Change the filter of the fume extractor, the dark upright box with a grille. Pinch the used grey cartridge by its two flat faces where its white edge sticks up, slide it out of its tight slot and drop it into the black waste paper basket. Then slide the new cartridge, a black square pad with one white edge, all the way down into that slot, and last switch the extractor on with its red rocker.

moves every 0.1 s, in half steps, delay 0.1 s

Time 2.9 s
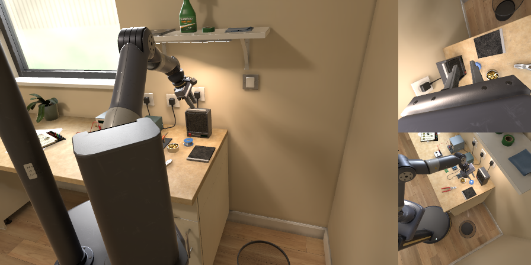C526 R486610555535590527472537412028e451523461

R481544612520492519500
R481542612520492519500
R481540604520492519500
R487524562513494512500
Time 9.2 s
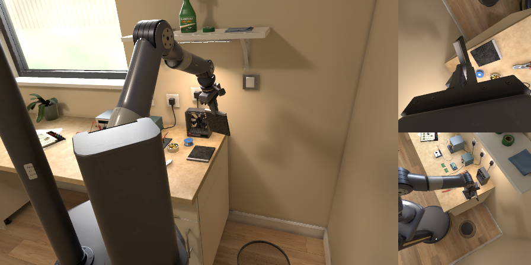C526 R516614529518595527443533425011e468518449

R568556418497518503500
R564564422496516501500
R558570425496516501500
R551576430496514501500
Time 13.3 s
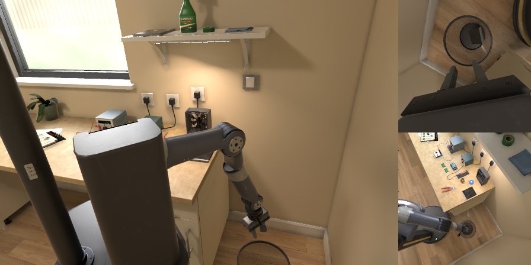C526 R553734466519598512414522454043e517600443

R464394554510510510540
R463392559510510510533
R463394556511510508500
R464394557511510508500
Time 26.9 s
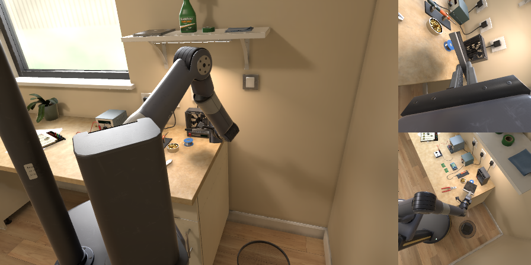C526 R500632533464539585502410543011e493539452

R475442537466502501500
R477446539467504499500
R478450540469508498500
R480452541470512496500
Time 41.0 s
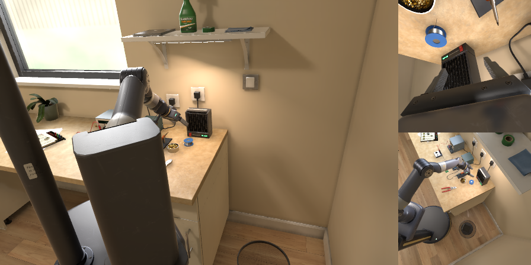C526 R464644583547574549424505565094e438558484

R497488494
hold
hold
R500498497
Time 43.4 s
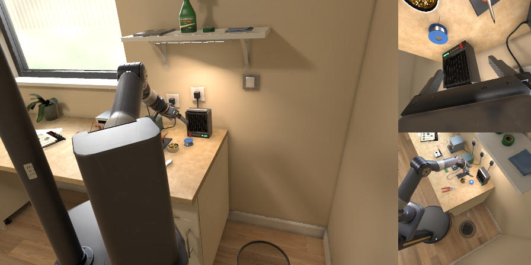C526 R463641582547574548424505565110e437553482

done
